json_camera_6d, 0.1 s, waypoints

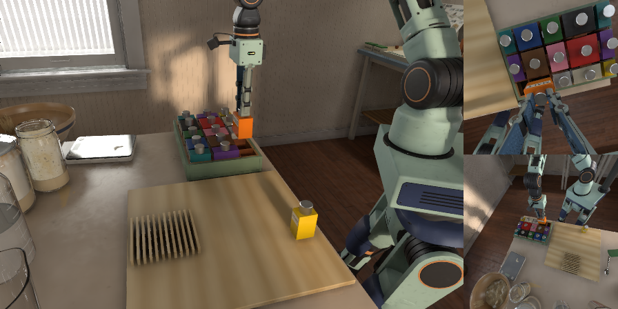R 31 -132 879, -2 87 49, -27 -47 84, 25. Base. Camera 480, 2 -87 -49
{"arm": {"position": [0.031, -0.132, 0.879], "rotation": [-0.962, 0.115, -0.250, -0.274, -0.472, 0.838], "gripper": 0.025}, "base": [0.000, 0.000, 0.000]}

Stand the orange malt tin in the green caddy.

{"arm": {"position": [0.030, -0.120, 0.887], "rotation": [-0.963, 0.116, -0.242, -0.268, -0.482, 0.834], "gripper": 0.001}, "base": [0.000, 0.000, 0.000]}
